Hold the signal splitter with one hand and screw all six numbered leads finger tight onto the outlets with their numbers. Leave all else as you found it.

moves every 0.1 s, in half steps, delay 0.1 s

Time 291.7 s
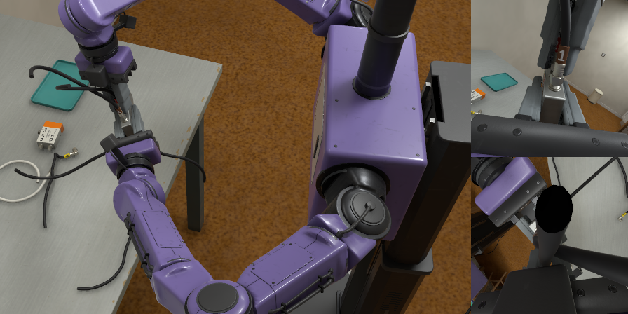C551 R452730463518598489406521529012e510679519 L454738469480500598595474519024e501710345

R502500500484430493504
R500500500476404491500
R500502500475398489500
R500502500475396489500
R502502500475400489500
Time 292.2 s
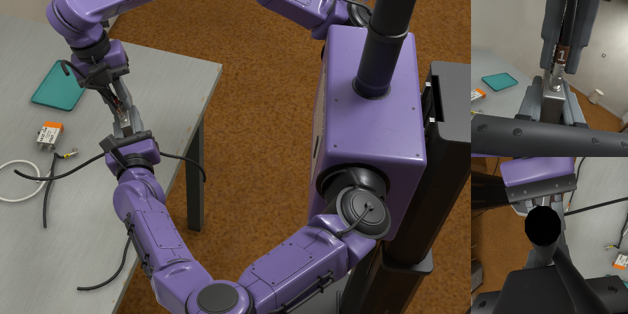C551 R452730464530595489407526473016e506686518 L453738469480500598594473519024e501710345

R502502500482428493500 L502498500
hold
hold
hold
hold
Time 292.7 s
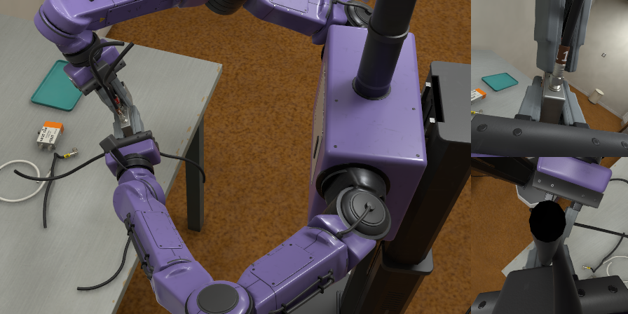C551 R452730464537593493426525437016e503692511 L453738469480500598595474519024e501710345

R500500498
R500500498502502502484
R500500498508528504500e503494516
R502500498516562505500
R502500500524588509500
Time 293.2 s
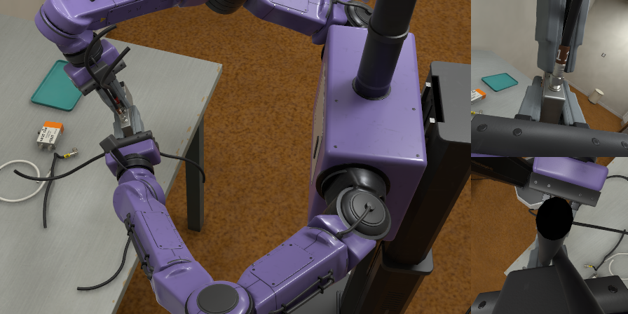C551 R452730463536593492421526444012e503692511 L453738468480499598595474519024e501710345

R502498500527600511500
R504498500527602511500e527450533
R504500500527602511500
R502500500518576507500
R502500500510542504500
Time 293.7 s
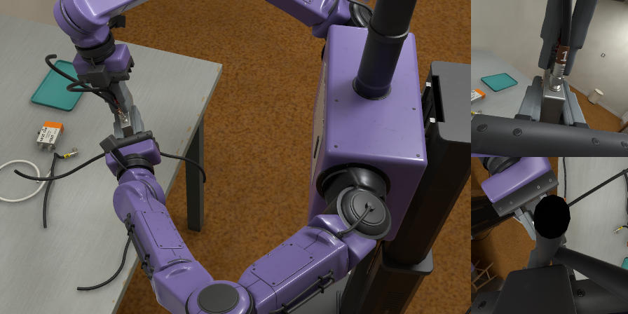C551 R452730463521597489404522517012e508682519 L454738469480499598595474519024e501710345

hold
hold
hold
hold
hold
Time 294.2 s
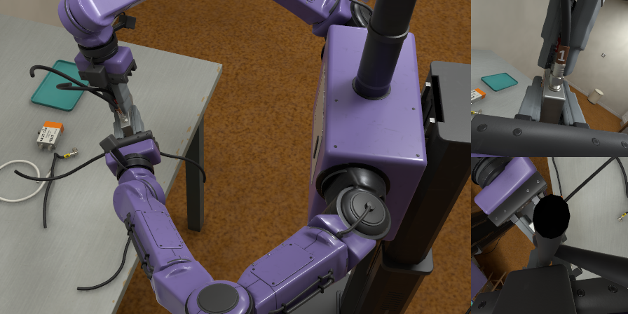C551 R452730463518598489406521528012e510680519 L454738469480499598595473519024e501710345

R502500500492466496510
R502500500484430493504
R500500500477404489500
R498502500475398489500
R500502500473396489500e470554461
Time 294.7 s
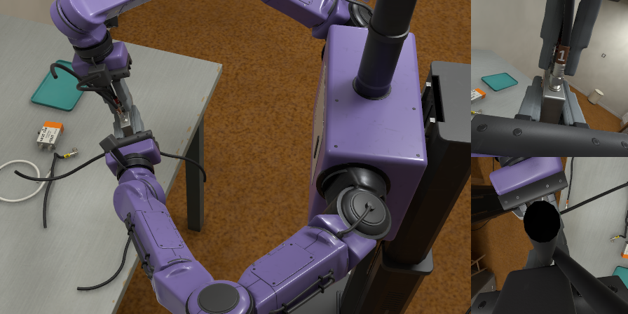C551 R452730463529595489406526480016e506686517 L453738469480500598594473519024e501710345

R500502500474400491500
R502502500482430493500
R500502500492464496500
R502500500498488500500
hold
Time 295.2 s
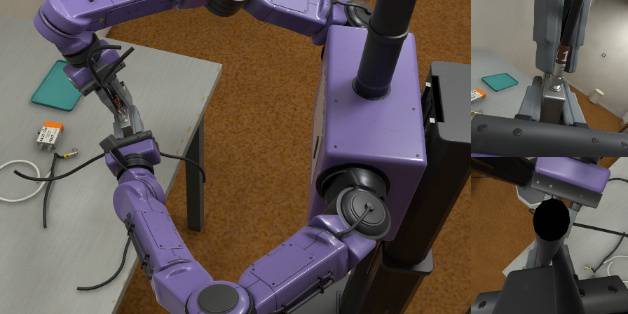C551 R452730463538592493426525438016e503693511 L453738469480500598595474519024e501710345

hold
hold
R500500500
R500500500502500500484
R500500500508524502500
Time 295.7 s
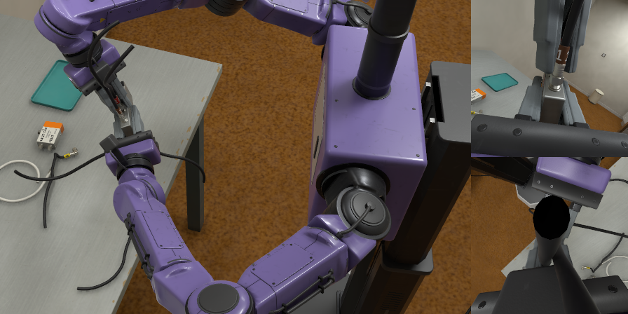C551 R452730463537593493426525437016e503692511 L453738469480500598595474519024e501710345

R502498500516558505500
R502498502524588509500e516464545
R502498502527600511500
R502498502527602511500
R502498500526602509500
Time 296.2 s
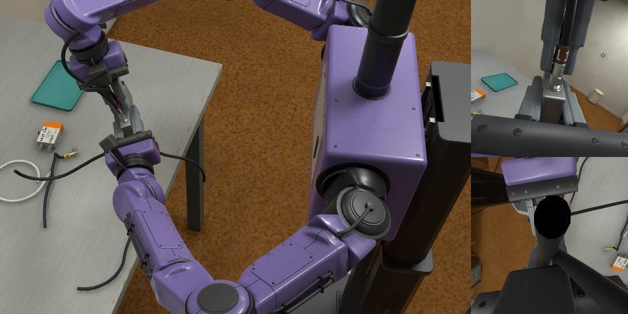C551 R452730463527596489405526485012e505687517 L453738469480499598595474519024e501710345

R502498500520578507500
R502498500512544503500
hold
hold
hold
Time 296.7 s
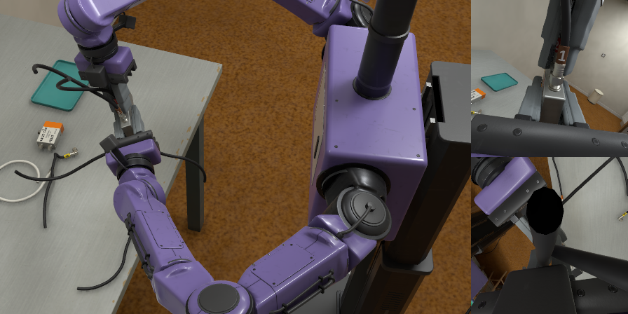C551 R452730463519598490407521529011e509680519 L454738469480499598595473519024e501710345

hold
R502500500500494500510
R502500500492466496505
R502500502484432493500
R500502502477408489500
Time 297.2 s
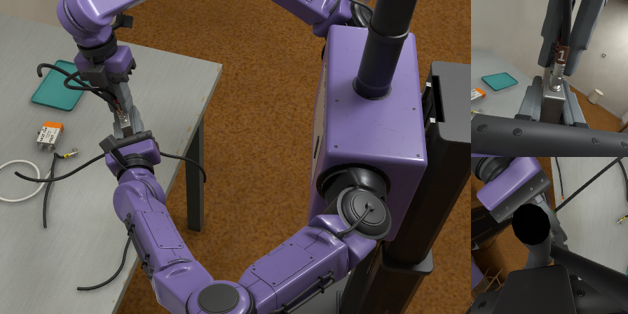C551 R453730463521597489404522518016e509680519 L453738468480500598594473519024e501710345

R500502500475398489500
R500502498473396489500e470556461
R502502498475402489500
R502502500482432493500
R500502500492464496500
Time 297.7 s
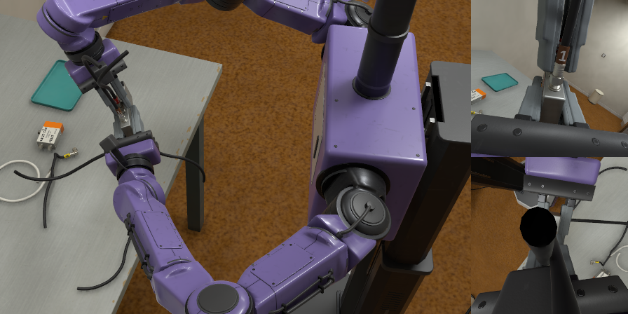C551 R452730463536593492421526445016e503691513 L453738469480499598595474519024e501710345

hold
R502500500
hold
hold
R502500500510536506484
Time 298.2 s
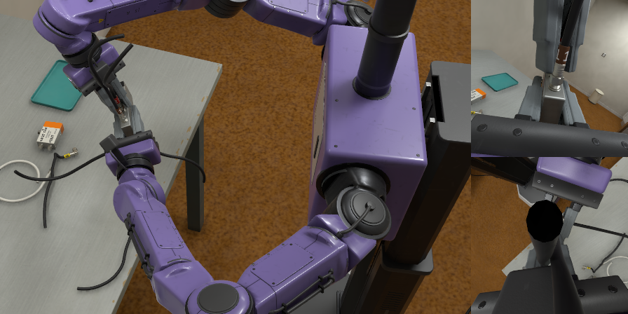C551 R452730463538592494427526437016e502693510 L453738469480500598595474519024e501710345

R502498500518572509500
R504498502525596511500
R504498502527602511500e526452543
R504498500527604511500
R502500500524598509500
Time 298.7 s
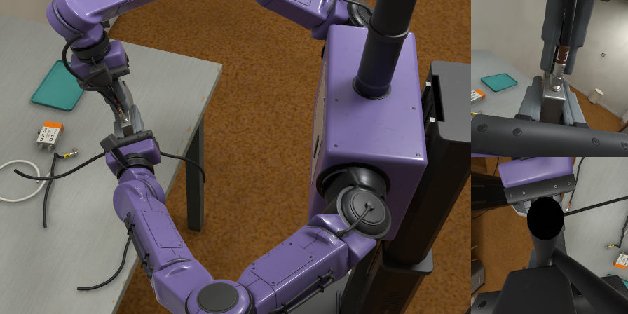C551 R453730464525596489403524498011e507684519 L454738469480499598595474519024e501710345

R502500500518570505500
hold
hold
hold
hold
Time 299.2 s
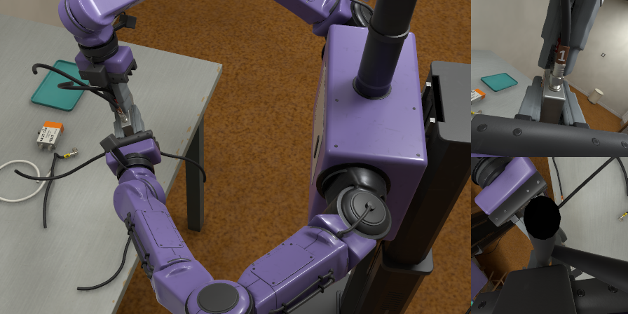C551 R453730464519598489407521529011e509680520 L454738469480499598595474519024e501710345

hold
R502500500492466496510
R502500500484430493505
R500500500478404491500
R500502500476398491500e469554473
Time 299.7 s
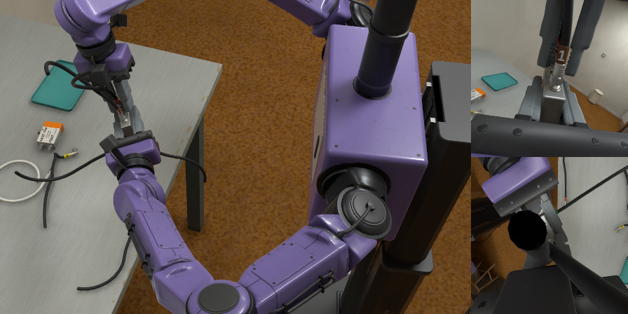C551 R453730464524596489403524504015e508682519 L454738469480500598594473519024e501710345

R500502498473396489500
R502502498475402489500
R502502498482430493500
hold
R502500500498488500500
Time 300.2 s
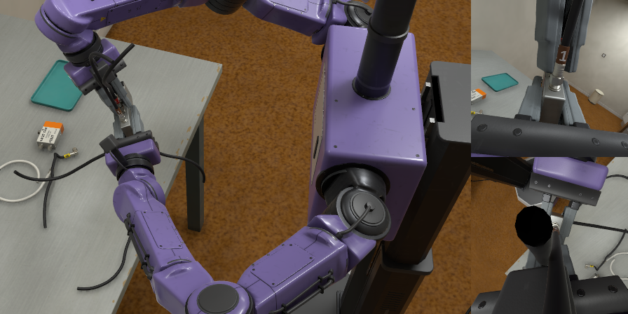C551 R452730463537593492425525439016e503692512 L453738468480499598595474519024e501710345

hold
hold
hold
hold
R500500500510534504484
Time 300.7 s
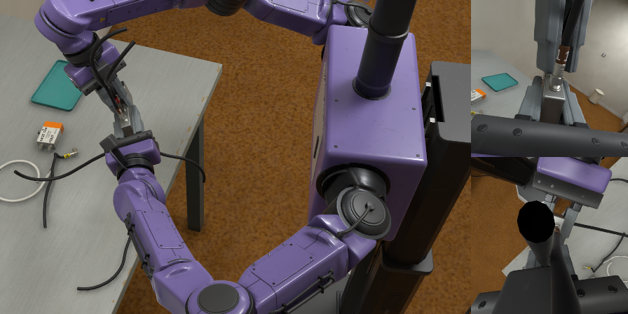C551 R453730463537593493426525437016e503692511 L453738469480500598595474519024e501710345

R500500500518570507500
R500500502525596511500e518460547
R502498502527602511500
R502498502527604511500
R502498500526598509500
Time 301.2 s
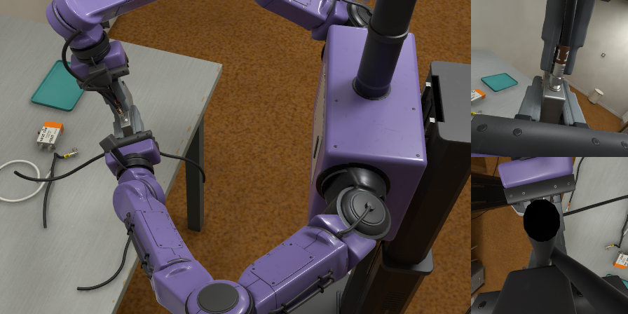C551 R452730463526596489404525490011e505687517 L453738469480499598595474519024e501710345

R502498500518568505500
R502498500510536504500
hold
hold
hold
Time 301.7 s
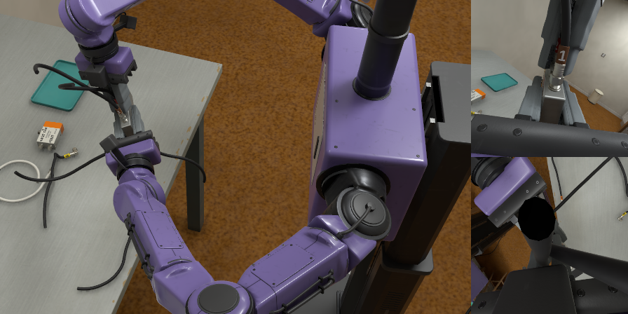C551 R452730463518598489407520530011e510680519 L454738469480499598595474519024e501710345

hold
R502500500500492498510
R502500500492464496505
R500500500484432493500e474538495
R500500502478408491500
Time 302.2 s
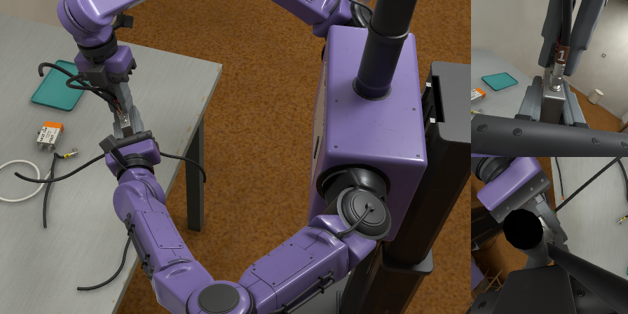C551 R453730463520597489404522518016e509680519 L453738468480500598594473519024e501710345

R500502502475398489500
R500502500473396489500
R502502498475402489500
R502502498484432493500
R502502498492464498500
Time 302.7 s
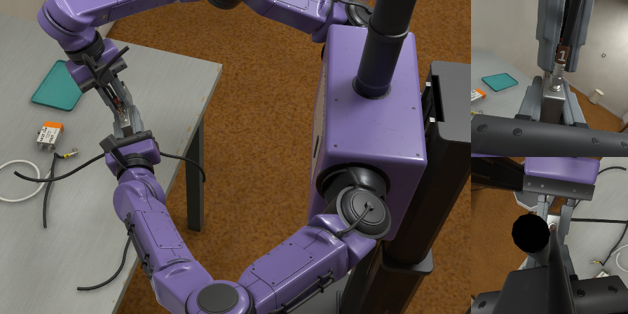C551 R452730464536593492421526445016e503690514 L453738469480499598595474519024e501710345

R502500500498488500500
hold
hold
R500500500
hold
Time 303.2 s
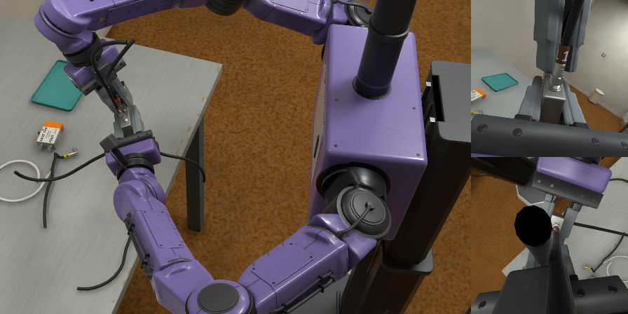C551 R452730464537593493426525437016e503692511 L453738469480500598595474519024e501710345

R500500500504516502484
R502500500514548505500e507484528
R502500500522580507500
R504500500526598509500
R504498500527602511500
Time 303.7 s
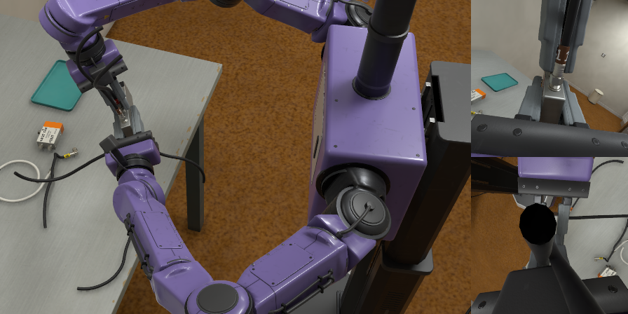C551 R452730463532594490410527465011e504690514 L453738469480499598595474519024e501710345

R504498500527604511500
R502500500522588509500e527460515
R502500500514556505500
hold
hold
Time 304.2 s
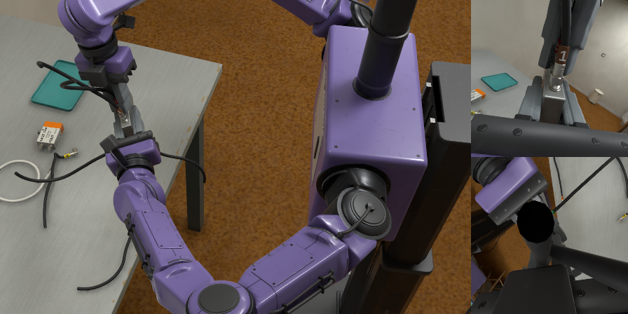C551 R453730463519598489406521528011e509681520 L454738469480499598595474519024e501710345

hold
hold
hold
R502500500492464496510
R502500500484430493505
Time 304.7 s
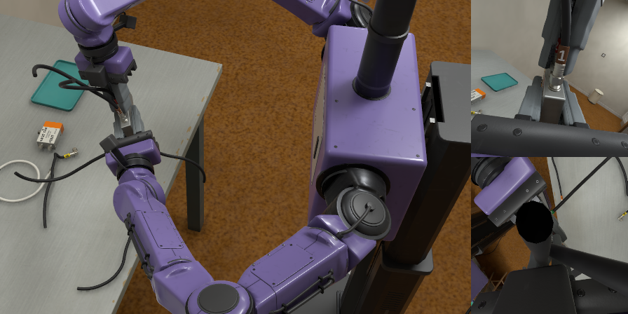C551 R452730463518598489406521529011e509680520 L454738469480499598595474519024e501710345

R500500500475404489500
R500502500473398489500
R500502500473396489500
R502502500476402491500
R502502500484430495500
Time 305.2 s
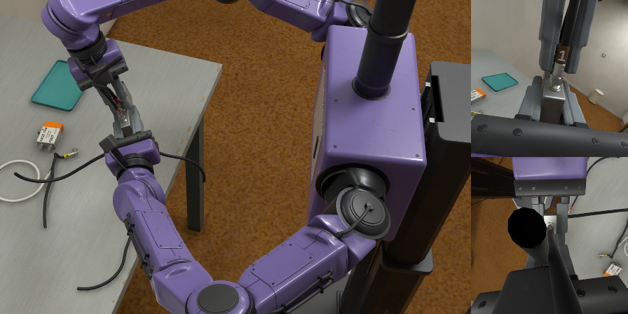C551 R452730464533594490413526458016e504689515 L453738469480499598594474519024e501710345

hold
R500500500
hold
hold
R502500500500500500500
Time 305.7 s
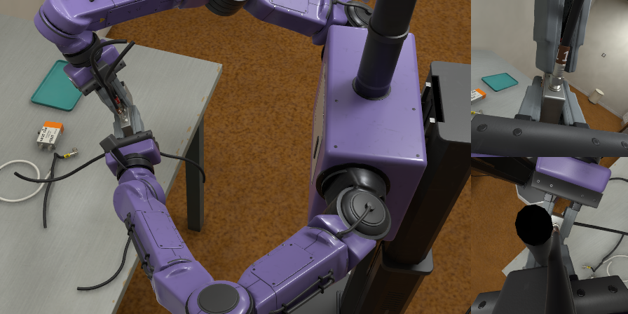C551 R452730464537593493426525438016e503692511 L453738469480500598595474519024e501710345

R502500500502504500484
R502500498508530502500e503494520
R502498498516564505500
R502498500522590509500
R502498500526600509500
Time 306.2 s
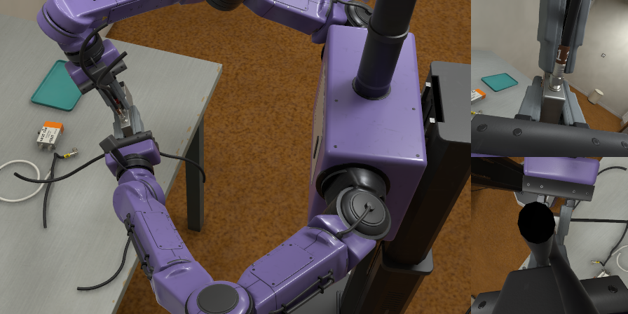C551 R452730463534594490414527457011e503691513 L453738468480499598595474519024e501710345

R504498500528604509500
R504498500526600509500e529452519
R502500500520572507500
R502500500510538504500
hold
